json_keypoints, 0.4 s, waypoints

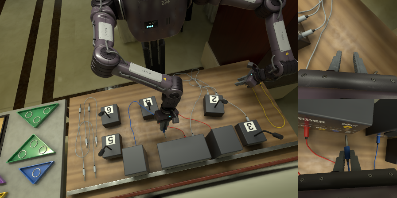R 538 -72 127, 36 -25 -90, 15 -94 32, 13. L 339 445 80, -38 -33 -86, -67 75 0, 28. Base. Camera 803 -125 976, -47 1 -88, 19 98 -9
{"right": {"points": [494.9, -42.3, 235.4, 535.4, -56.7, 122.2, 540.1, -87.2, 132.5]}, "left": {"points": [384.1, 484.7, 183.8, 322.8, 462.7, 80.1, 354.9, 426.7, 80.0]}, "base": [0.0, 0.0, 0.000]}

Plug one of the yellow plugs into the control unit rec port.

{"right": {"points": [484.4, -11.0, 144.4, 543.3, -39.5, 43.3, 543.7, -58.3, 50.8]}, "left": {"points": [408.1, 523.8, 171.2, 344.0, 530.8, 67.2, 356.6, 484.3, 67.5]}, "base": [0.2, 0.0, 0.000]}
